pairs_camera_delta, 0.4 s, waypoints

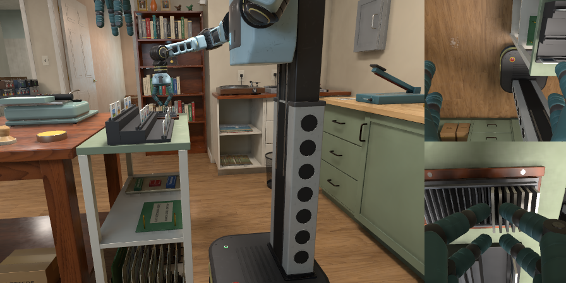R -226 -180 1290, 4 97 24, 100 -6 7, 8, tips 19 -12 130, 19 12 131, -19 12 131, -19 -11 131. L -218 -263 632, 3 97 24, -10 -24 97, 112, tips 19 66 131, 19 -66 131, -19 -66 131, -19 66 131. Base. Camera 1005, -2 -97 -24

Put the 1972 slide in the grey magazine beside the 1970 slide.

R: position x=+25 y=+21 z=-153 rotation rx=-0.4 ry=-0.5 rz=+0.3 grip=+9 thumb thumb_x=+0 thumb_y=-4 thumb_z=+1 index index_x=+0 index_y=+4 index_z=+0 middle middle_x=+0 middle_y=+4 middle_z=+0 ring ring_x=+0 ring_y=-4 ring_z=+0 | L: position x=+0 y=+0 z=-1 rotation rx=+0.1 ry=+0.0 rz=+0.0 | base forward=+0 left=+0 turn_left=+0.0
